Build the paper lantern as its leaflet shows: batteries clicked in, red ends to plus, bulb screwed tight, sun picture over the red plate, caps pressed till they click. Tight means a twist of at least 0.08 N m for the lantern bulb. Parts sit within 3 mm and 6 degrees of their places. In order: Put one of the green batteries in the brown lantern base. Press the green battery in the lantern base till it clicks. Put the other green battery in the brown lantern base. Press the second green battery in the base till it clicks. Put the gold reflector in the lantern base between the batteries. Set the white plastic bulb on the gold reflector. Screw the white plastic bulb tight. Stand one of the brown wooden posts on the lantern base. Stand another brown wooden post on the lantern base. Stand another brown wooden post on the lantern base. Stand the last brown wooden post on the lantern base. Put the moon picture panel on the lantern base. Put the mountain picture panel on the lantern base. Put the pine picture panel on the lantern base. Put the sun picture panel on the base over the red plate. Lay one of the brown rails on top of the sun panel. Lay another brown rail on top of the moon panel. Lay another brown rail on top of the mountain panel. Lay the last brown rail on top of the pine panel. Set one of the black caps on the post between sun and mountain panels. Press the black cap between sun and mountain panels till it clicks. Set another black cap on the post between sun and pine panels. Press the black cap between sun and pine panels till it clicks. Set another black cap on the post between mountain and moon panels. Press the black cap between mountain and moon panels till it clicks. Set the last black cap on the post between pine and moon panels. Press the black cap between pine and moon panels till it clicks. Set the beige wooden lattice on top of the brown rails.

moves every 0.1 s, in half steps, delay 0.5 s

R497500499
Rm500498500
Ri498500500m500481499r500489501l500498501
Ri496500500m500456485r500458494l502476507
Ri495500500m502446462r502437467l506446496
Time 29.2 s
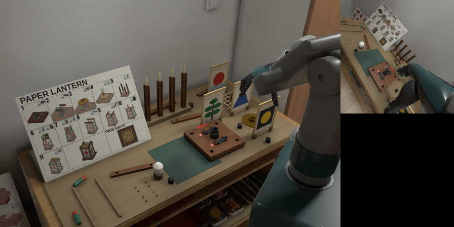C535 R574652491500600501416500554096t515488623i521606624m504606625r487607622l472604602e655603424

Rm502461457r503451448l507440468
Ri498500500m502484470r502479458l505463455
Rl501490466
Rm500499494
Ri500499500m500500496r500501495l500501494
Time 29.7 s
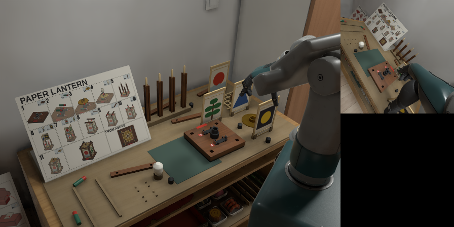C535 R574652491500600501416500554085t515488623i518605624m504570616r487575619l473587608e655603424

R478500492500502500500t500506501i500494501
R449502486500504500500t500511501i500489501
R418508475500508500500t500512501i500486501
R396518466500510500500t500513500i500488500
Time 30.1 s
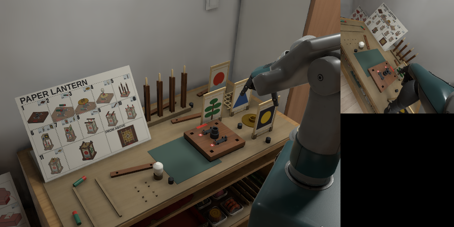C535 R574652491500600501416500554072t515488623i515605624m506544578r490539570l478538564e655603424

R386528456499510498500t500505500i500494500
R386536450500510500500t500506500i500497500e443516589
R391540446501510502500t500505500i500495500m500500499e439546594
R394542443501510502500t500509500i500491500m500500497r500500497l501501498
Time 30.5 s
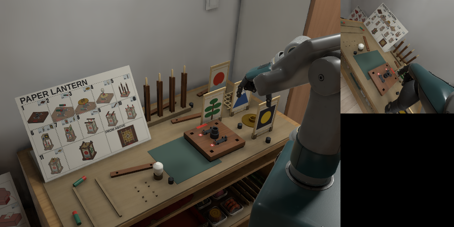C535 R567652490500600501417500556059t515496624i515596625m506544575r490540566l478539560e654602427

R396544442500508500500t500501500i500501500m500499500r500499500l500501500
R394546443500508500500t500498500m500500501r500500501
R394544443500510500500l500500501
R394544443503510501500
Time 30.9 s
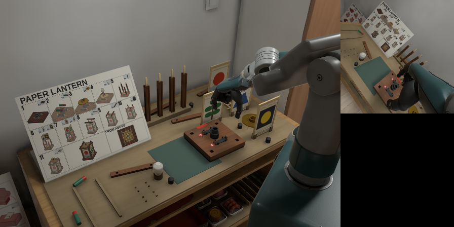C535 R543659480501600500421500562045t515506624i515587625m506544575r490540566l478539560e644601443

R396544442503508501500
R395544440500508500500
R395544440500510500500e358582499
R395544440500510500500e365566487
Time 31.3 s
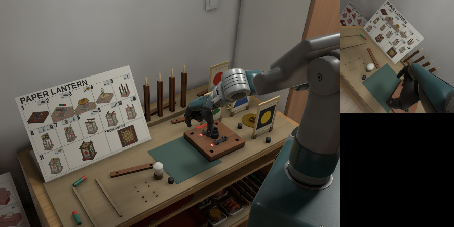C535 R520669469500600500425500567041t515508624i515586625m506543574r490540566l478539559e623619465

R396544442502508499500
R396544442503508501500
R395544440501508502500
R395540440501510502500
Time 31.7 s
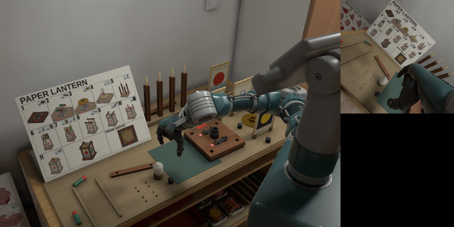C535 R497679457500600500430500572043t515508624i515586625m506544574r490540566l478539560e592645474

R395536438501512502500e392520442
R394530436500512500500
R396524436501512502500
R395520434499514503500
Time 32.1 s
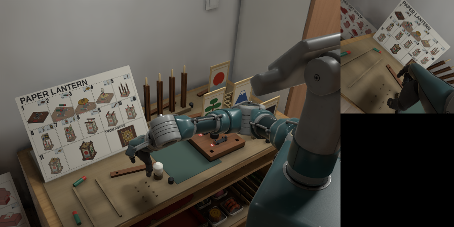C535 R471690444501600500436500577043t515507624i515586625m506544574r490540566l478539560e556660466

R403518438499514503500
R416518446501512502500e426486424
R444524464501508502500
R471530484
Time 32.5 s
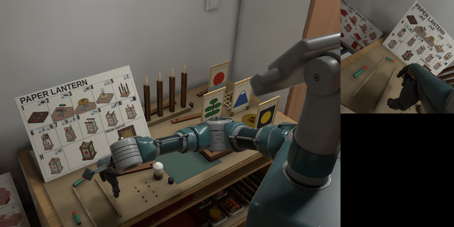C535 R450696432501600500443500582043t515507624i515586625m506544574r490540566l478539560e538663456

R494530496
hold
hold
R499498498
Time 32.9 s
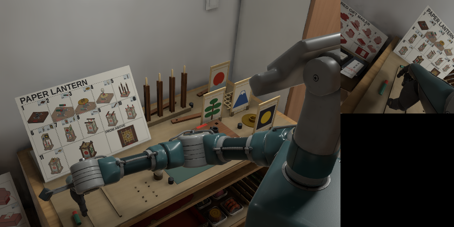C535 R431701420501600500451500587043t515507624i515586625m506544574r490540566l478539560e518663438

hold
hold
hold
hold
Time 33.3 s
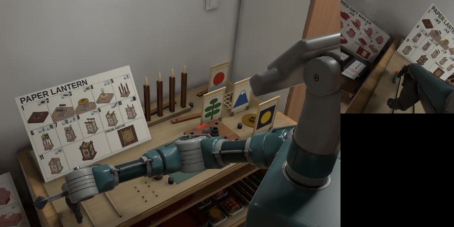C535 R429705419500600500451500587043t515507624i515586625m506544574r490540566l478539560e516664434

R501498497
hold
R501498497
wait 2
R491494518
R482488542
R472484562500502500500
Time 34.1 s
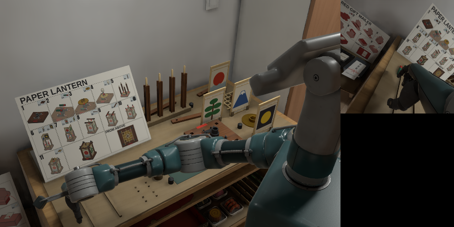C535 R429705419500600500451500587043t515507624i515586625m506544574r490540566l478539560e516663434

R469484570
R471488565
R477496552
R487510530
R494520508
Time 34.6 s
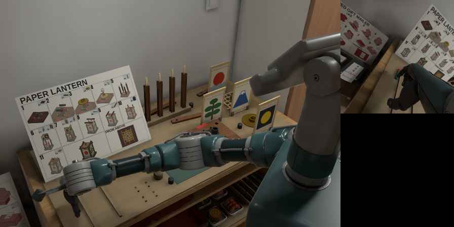C535 R426704425500600500451500587043t515507624i515586625m506544574r490540566l478539560e516662435

R499518498
hold
hold
hold
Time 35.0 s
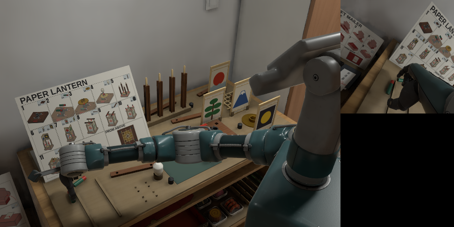C535 R420702439500600500452500588043t515507624i515586625m506544574r490540566l478539560e514658436

R502514499502500499500
R503530501e499504496
R502534499
R503524501
R501512497
